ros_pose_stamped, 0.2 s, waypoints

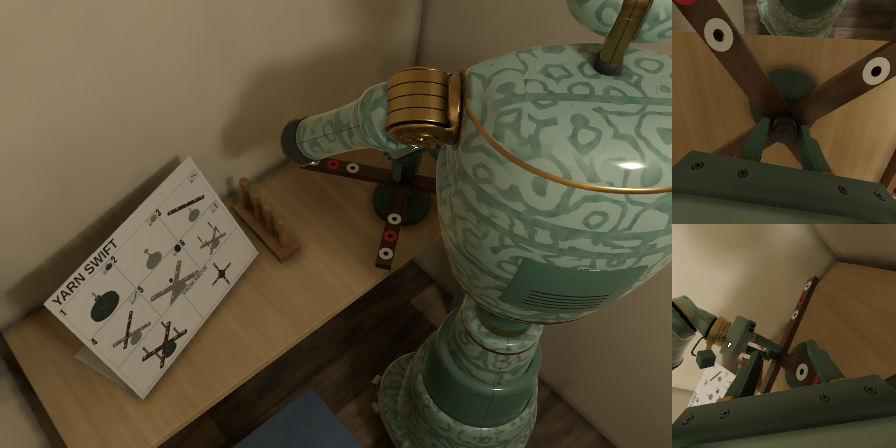R 319 45 166, 57 79 -23, 49 -55 -68, 62. L 334 219 117, 0 -1 -100, -55 84 -1, 40. Base. Camera -690 325 1261, 60 4 -80, 7 -100 0
right_pose: {position: {x: 0.3191, y: 0.0453, z: 0.1659}, orientation: {x: -0.781, y: -0.070, z: -0.404, w: 0.471}}
right_gripper: {position: 0.0616}
left_pose: {position: {x: 0.3336, y: 0.2188, z: 0.1167}, orientation: {x: 0.285, y: -0.959, z: 0.007, w: 0.001}}
left_gripper: {position: 0.0398}
base: {forward: 0.0000, left: 0.0000, turn_left: 0.000}

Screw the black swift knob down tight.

right_pose: {position: {x: 0.3190, y: 0.0454, z: 0.1659}, orientation: {x: -0.781, y: -0.070, z: -0.404, w: 0.471}}
left_pose: {position: {x: 0.3337, y: 0.2189, z: 0.1174}, orientation: {x: 0.285, y: -0.959, z: 0.007, w: 0.001}}
left_gripper: {position: 0.0000}
